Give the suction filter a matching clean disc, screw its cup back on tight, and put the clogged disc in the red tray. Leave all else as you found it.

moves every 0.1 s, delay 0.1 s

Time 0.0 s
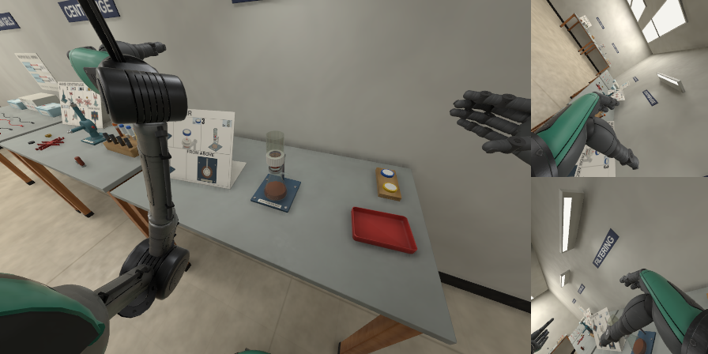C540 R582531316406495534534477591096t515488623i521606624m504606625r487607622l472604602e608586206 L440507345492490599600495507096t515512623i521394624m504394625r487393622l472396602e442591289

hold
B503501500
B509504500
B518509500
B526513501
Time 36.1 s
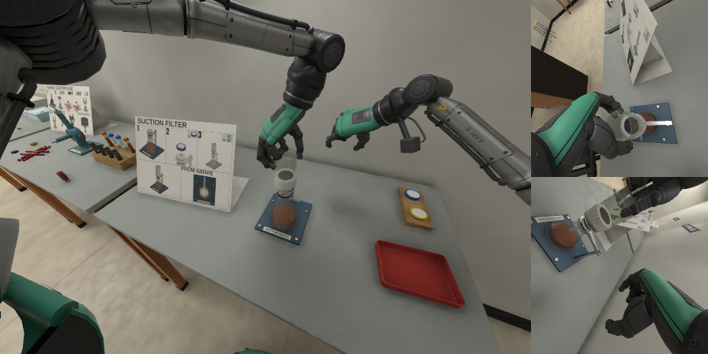C540 R557571366514586548404500528040t515509624i515584625m506544575r490540566l479539559e598556264 L509565341525597501597475504052t515487625i524420625m506419626r490458556l478458551e451495300

L498476500502504501500
R499498499 L495475500504509502500e496487490
R494494496 L491478501507517505500e492484487
R487489493 L486484503511523507500
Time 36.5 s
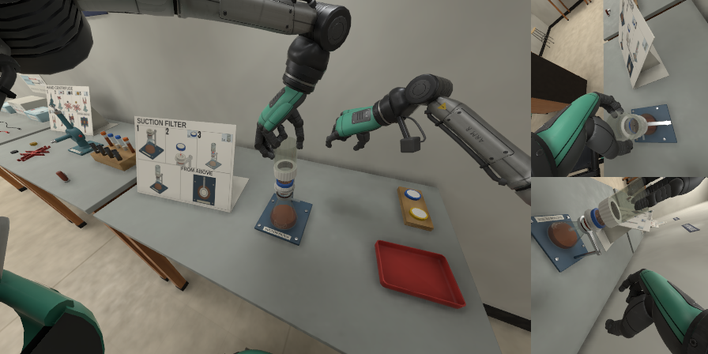C540 R557571366514587548404500528040t515509624i515584625m506544575r490540566l479539559e597556264 L509556341524597502597476497052t515487625i524420625m506419626r490458556l478458551e449491297

R478485488 L480487505512526508500
R469482484 L474488507512526508500
R462482481 L468489508512526508500e459500493
R457485478 L465491509512526509500e450512498
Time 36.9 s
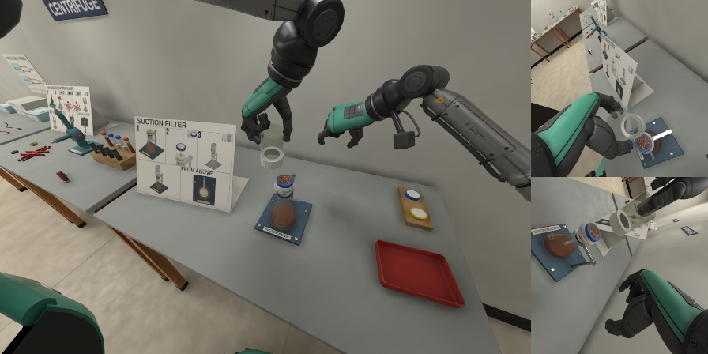C540 R548565361514586548404500528040t515509624i515584625m506544575r490540566l479539559e597555265 L500550344515598510591490459052t515487625i524420625m506419626r490458556l478458551e440486292

R454492476 L468493509512526508500t500471494i498516498m501516496e449519499
R454500476 L472494508512525508500e451521497
R455507476 L474494507513525508500e452526495
R457513477500500501500 L475495506512525508500e452532492
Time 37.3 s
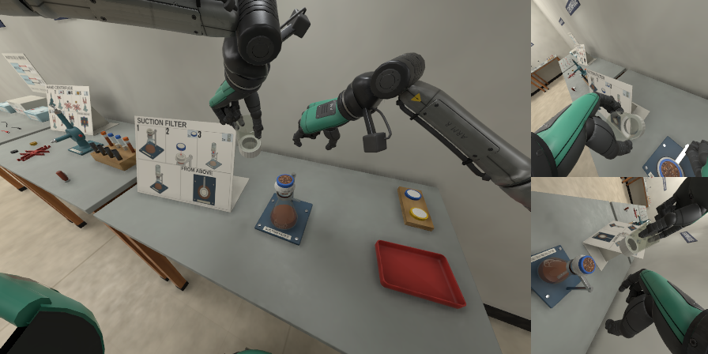C540 R529562351514586548404500528040t515509624i515584625m506544575r490540566l479539559e594555267 L487547348509597522567510427052t514486625i524420625m506419626r490458556l478458551e418493291

R464517481 L477496506511522507500e457533490
R471517485 L481496505509518506500t503471494e465530489
R480513489 L487497504507513505500e475524491
R488510493 L492499502504509503500e485518494
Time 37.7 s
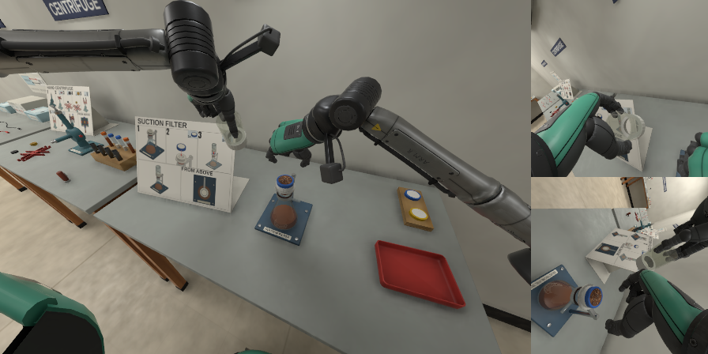C540 R512569343514586548404500528040t515509624i515584625m506544575r490540566l479539559e590559269 L477545351509594534538528412052t514486624i524420625m506419626r490458556l478458551e400506286

R495504497 L496498501502504501500e492510497
L499499500e497503499
hold
R500500500
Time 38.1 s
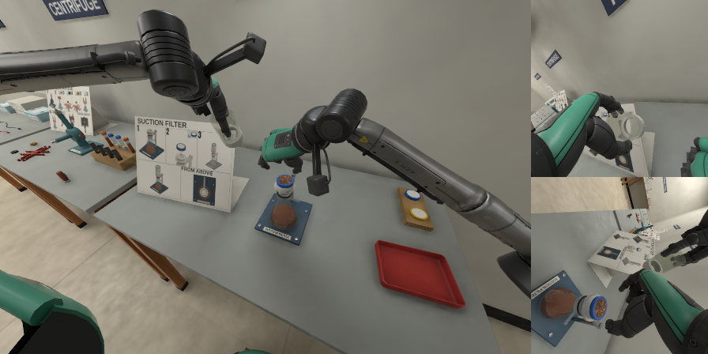C540 R509571341514586548404500528040t515509624i515584625m506544575r490540566l479539559e589560269 L475544351509593536529532410052t514486625i524420625m506419626r490458556l478458551e395511285

hold
Lt504471494
hold
hold
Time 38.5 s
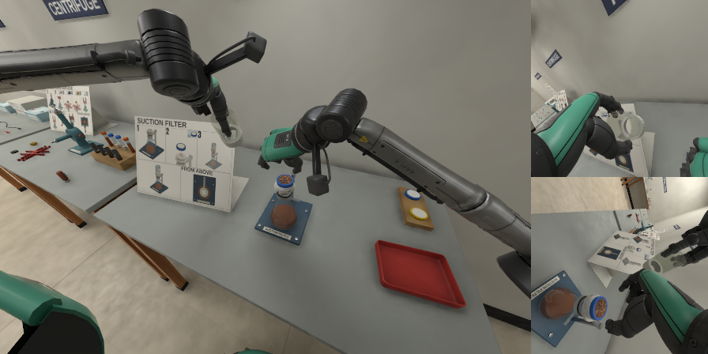C540 R509571341514587548404500528040t515509624i515584625m506544575r490540566l479539559e589560269 L475544351509593536530532410052t515487625i524420625m506419626r490458556l478458551e396511285

R504505498t500502500i500498500
R508511497
R508517497
R504519498
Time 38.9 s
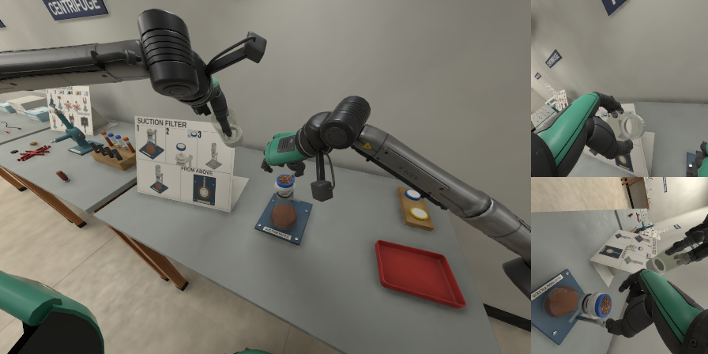C540 R511574341514587548404499528037t515511624i515582625m506544575r490540566l479539559e590561267 L475544351509593536530532410052t516487625i524420625m506419626r490458556l478458551e396511285

R502517499
R500512499t500503500i500497500
R500506500t500508500i500492500
Rt500512500i500488500
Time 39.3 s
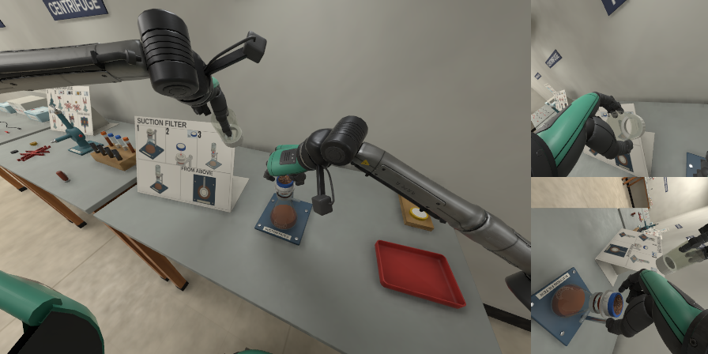C540 R512581340514587548404500528035t515512624i515581625m506544575r490540566l479539559e592565265 L475544351509593536530532410052t516487625i524420625m506419626r490458556l478458551e396511285

R500500500t500507500i500493500
Rt500503500m500500499r500500499
Rt500506499i501492498m500500497r500500497l500500498
Rt501510499i502489498
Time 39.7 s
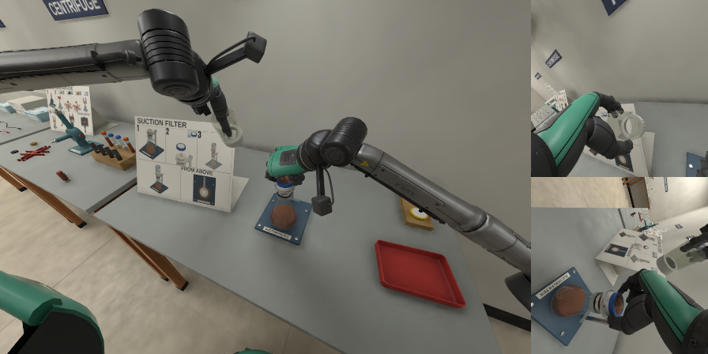C540 R512581340514587548404500528027t515518624i515575626m506544574r490540566l479539559e591565265 L475544351509593536530532410052t516487625i524420625m506419626r490458556l478458551e395511285

Rm500500497r500500497l501500497
Rt501512498i501489498m500500497r500500497
R500498500m500500497r500500497l501500498
R500491500m500500497r500500497l500500498
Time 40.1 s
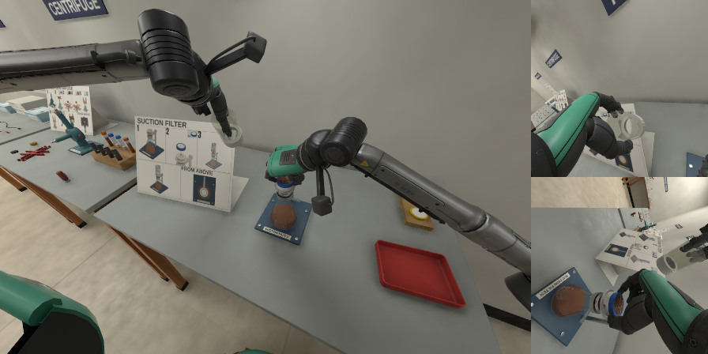C540 R512581340514587548404500528026t515518624i515574625m506544570r490540562l479540556e591565265 L475544351509593536530532410052t516487625i524420625m506419626r490458556l478458551e396511285

R502482499500501500500i501488498m500500497r500500497l500500498
R512476493500502500500
R525476485500503500500m500500497r500501497l500501498
R537482479500504500500
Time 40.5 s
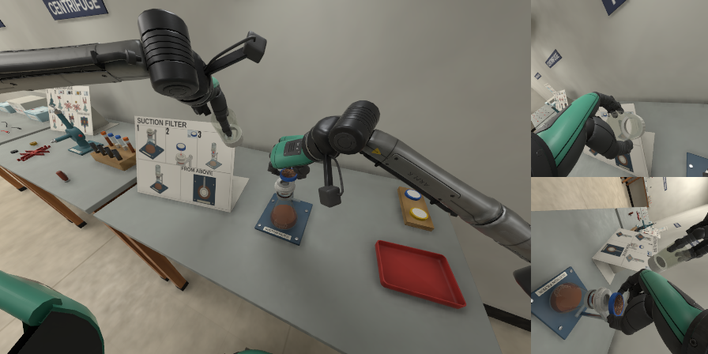C540 R517572337515586548405500531026t515518624i515574625m506544566r490540559l479540554e595562264 L475544351509593536530532410052t516487625i524420625m506419626r490458556l478458551e396511285

R545490476500505500500m500500497l500501498e534495471
R548497474499506500500
R548502473499506500500m500501498r499501499l500501498
R547509474499506499500
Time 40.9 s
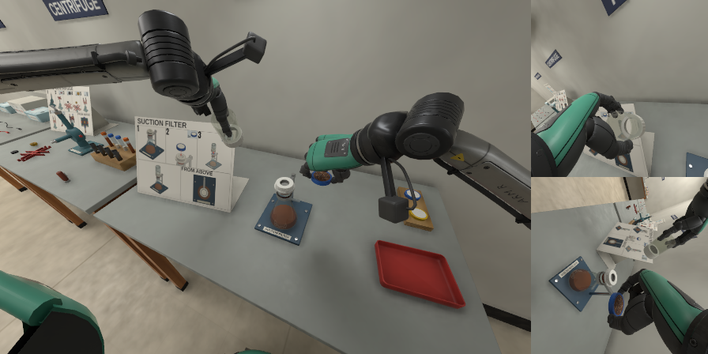C540 R534570328518587547407499537026t515518624i515574625m506544564r490541557l479541552e606561254 L475544351509593536530532410052t516487625i524420625m506419626r490458556l478458551e395511285

R546515475500506499500
R544522476500506500500r500502499
R543526476499506500500e523489443
R540530477499505500500e518483444
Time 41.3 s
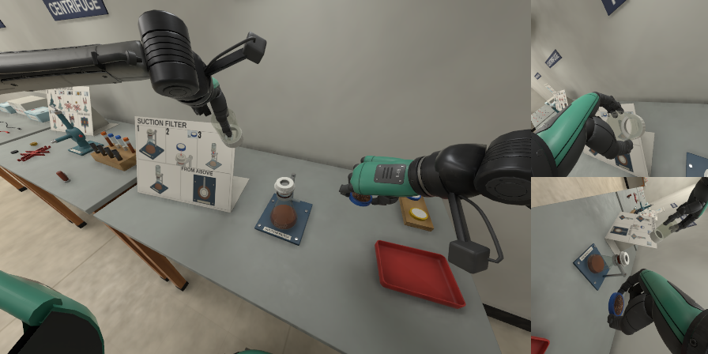C540 R554577317522586545411499545026t515518624i515574625m506545563r490542556l478542551e619561232 L475544351509593536530532410052t516487625i524420625m506419626r490458556l478458551e395511285

R538532479499505500500e513479447
R536535480499505500500
R535537480499505500500
R534538481500505500500
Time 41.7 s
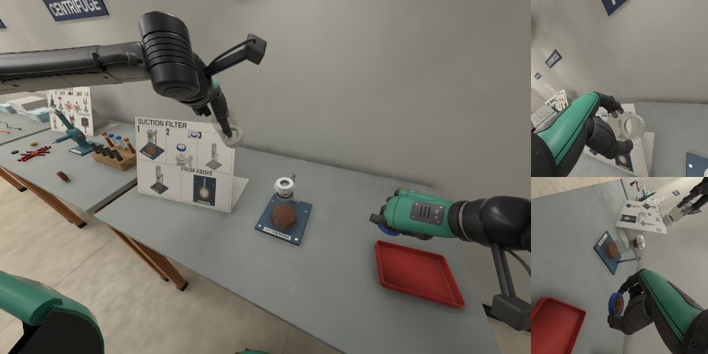C540 R571592308525587543415499552026t515518624i515574625m506545563r490543556l478542551e625552209 L475545352509593536530532410052t516487625i524420625m506419626r490458556l478458551e396511285

R533537482500505499500
R530533484500504499500
R526528486500504500500
R518521490
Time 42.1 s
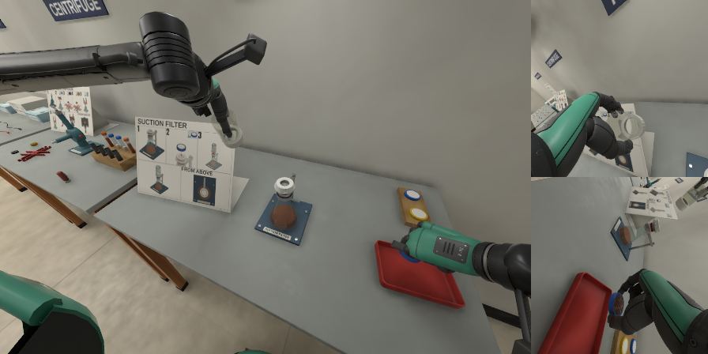C540 R585607300529586541418500558026t515518624i515574625m506545563r490543556l478542551e625541196 L475545352509593536530532410052t516487625i524420625m506419626r490458556l478458551e395511285

R511513494499502500500
R506506497
hold
hold
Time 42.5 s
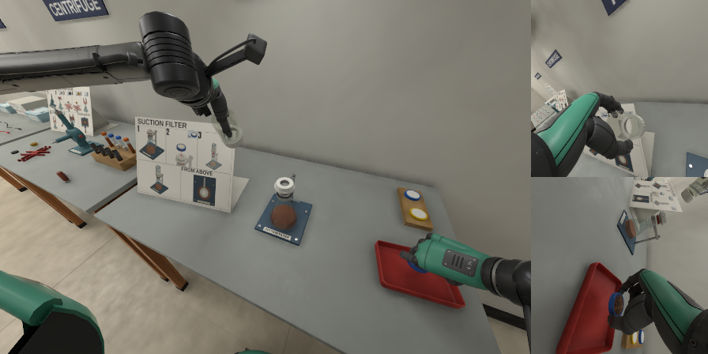C540 R589612298530587540420500560026t515518624i515574625m506545563r490543556l478542551e625538194 L475545352509593536530532410052t516487625i524420625m506419626r490458556l478458551e396511285

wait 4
R499499500501500500500
hold
hold
hold
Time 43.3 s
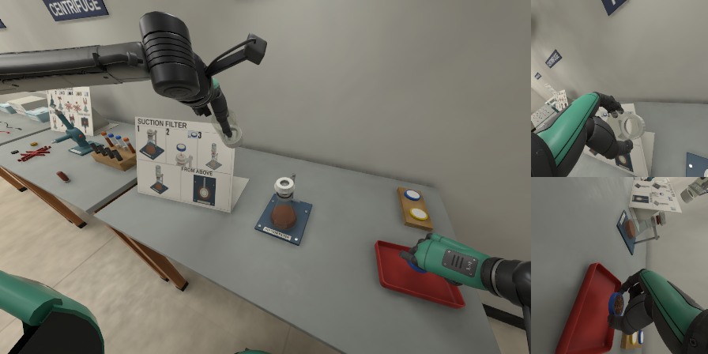C540 R589612298530586540420500560026t515518624i515574625m506545563r490543556l478542551e625538194 L475545352509593536530532410052t516487625i524420625m506419626r490458556l478458551e396511285

R501501500
R501503500
R500505500
R499505500
R500505500
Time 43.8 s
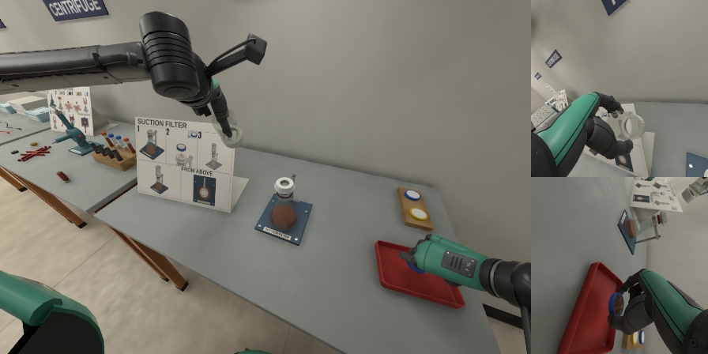C540 R589613298530586540420500560026t515518624i515574625m506545563r490543556l478542551e625539194 L475545352509593536530532410052t516487625i524420625m506419626r490458556l478458551e396511285

R500505500
R500505500
R500505500
R500505500
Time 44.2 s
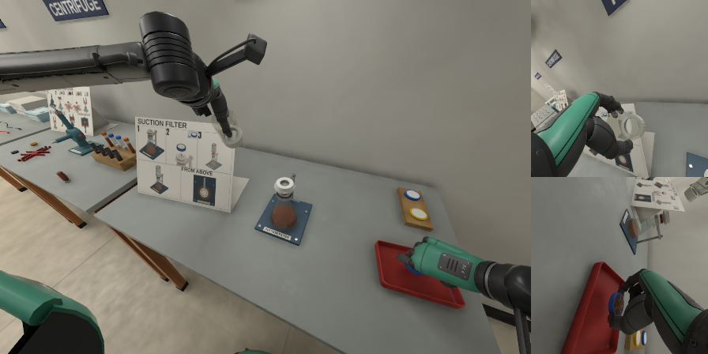C540 R589615298530586541420500560026t515518624i515574625m506545563r490543556l478542551e625540195 L475545352509593536530532410052t516487625i524420625m506419626r490458556l478458551e396511285

R500505500
R500505500
R500505499
R500504499
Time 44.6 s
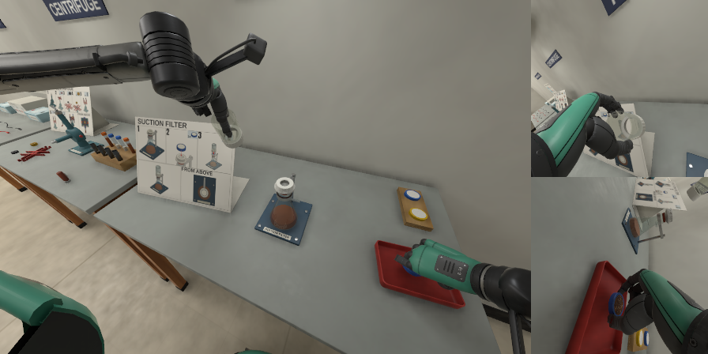C540 R589618298530586540420500560026t515518624i515574625m506545563r490543556l478542551e625542195 L475545352509593536530532410052t516487625i524420625m506419626r490458556l478458551e396511285

R500504500
R500505500
R500505500
R500505500
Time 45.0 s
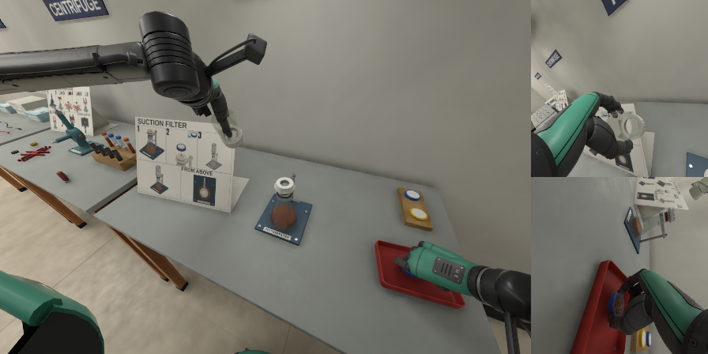C540 R589620298530586540420500560026t515518624i515574625m506545563r490543556l478542551e625543195 L475545352509593536530532410052t516487625i524420625m506419626r490458556l478458551e396511285

R500505500
R500505500
R500499500
Rt503512498i501489498
